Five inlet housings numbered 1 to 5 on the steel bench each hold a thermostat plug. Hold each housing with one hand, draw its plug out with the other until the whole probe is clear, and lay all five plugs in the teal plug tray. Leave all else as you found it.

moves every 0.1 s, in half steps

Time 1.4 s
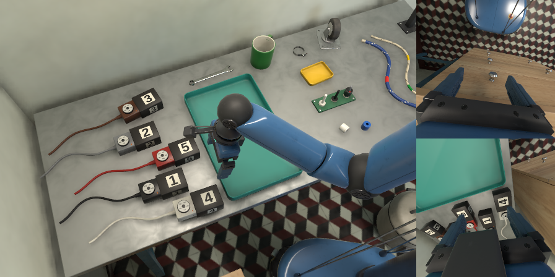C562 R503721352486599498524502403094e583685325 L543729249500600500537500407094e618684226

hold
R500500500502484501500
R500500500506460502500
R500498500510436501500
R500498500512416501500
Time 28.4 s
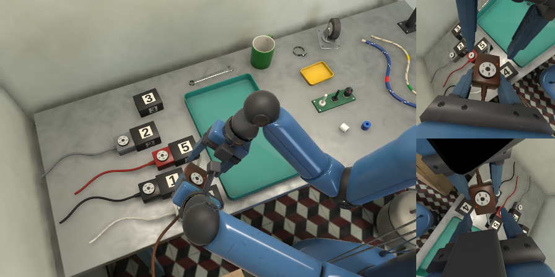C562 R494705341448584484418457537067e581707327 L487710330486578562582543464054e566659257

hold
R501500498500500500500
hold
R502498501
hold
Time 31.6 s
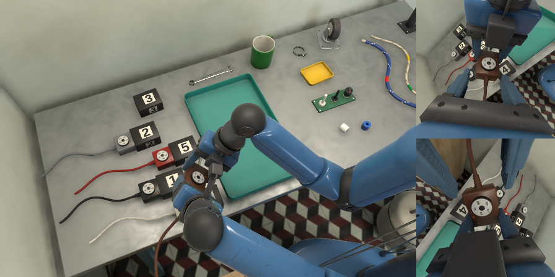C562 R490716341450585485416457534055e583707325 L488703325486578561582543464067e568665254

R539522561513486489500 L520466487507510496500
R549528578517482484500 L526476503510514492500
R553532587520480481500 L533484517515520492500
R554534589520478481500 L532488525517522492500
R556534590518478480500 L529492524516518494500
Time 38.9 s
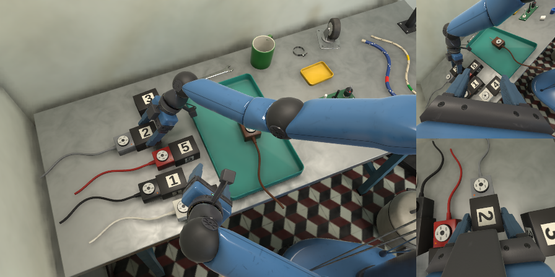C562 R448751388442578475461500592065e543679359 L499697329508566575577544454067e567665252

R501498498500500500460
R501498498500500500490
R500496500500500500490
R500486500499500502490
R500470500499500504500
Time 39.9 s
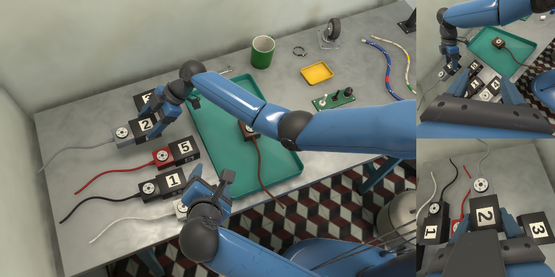C562 R451735386436572472457498590065e552688354 L499697329508566575577544454067e567665252

R574446458506476514500
R581448454508474515500
R586454451508472515500
R588458449508472517500
R586458449510472517500
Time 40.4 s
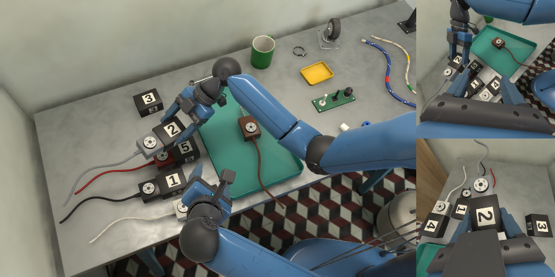C562 R473721373435566462438484577065e570701344 L499697329508566575577544454067e567665252

R586456451510474517500
R586456451510474517500
R586458451510474517500
R585458453510474517500
R579460455508476517500
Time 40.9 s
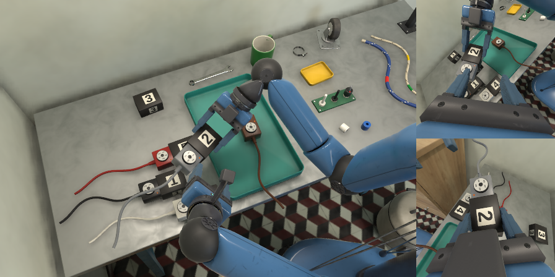C562 R497710360436561454426466558065e585707334 L499697329508566575577544454067e567665252

R569466459506480516500
R552474471505484514500
R532484482502490509500
R513492491
R503498497499498502500
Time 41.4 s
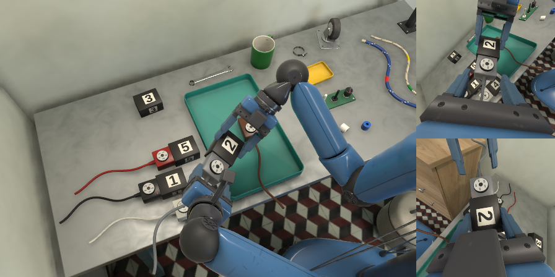C562 R509704353436557449423456547065e591708328 L499697329508566575577544454067e567665252

hold
hold
hold
L502504507
L503512513
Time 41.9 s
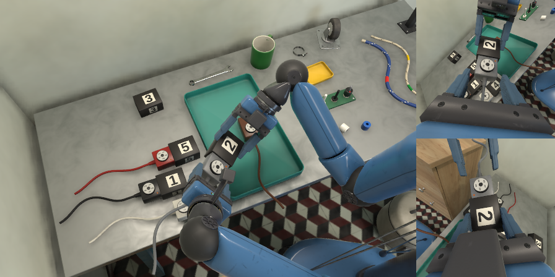C562 R509704353436557448423456546065e591708328 L499697330508566575577544454067e567665252

L504522524
L504526530
L503522526
R502496501498500501500 L502516517
hold
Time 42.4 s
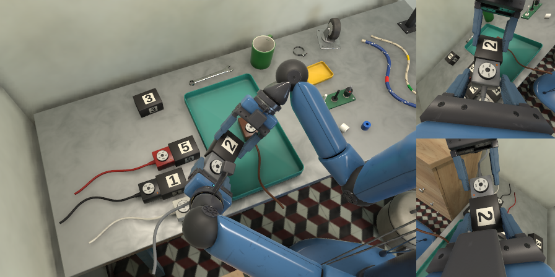C562 R509704353436557448423456547065e591708328 L499703336508566575577544454067e566661256

L502500501
hold
R500498500 L502500501500500500460
L500500500500502500460
L500498500500502500460
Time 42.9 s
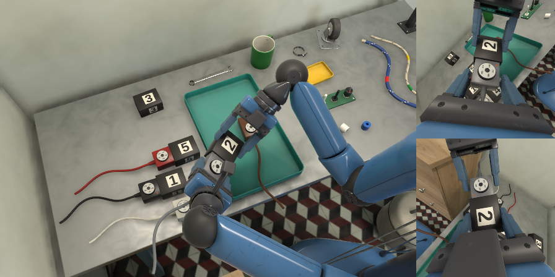C562 R509704353436557448423456547065e591708328 L499703336508566575577544453061e566660256

hold
L502500499500500500460
L502500499500500500490
L501500496500500500490
L497498489499500502490
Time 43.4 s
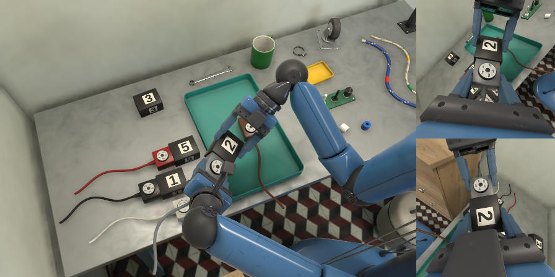C562 R509704353436556448423456547065e591708328 L499703336508565575577544453054e566660256

L491496481
L486492469500500500500
L479490457
L472486445
L468484435
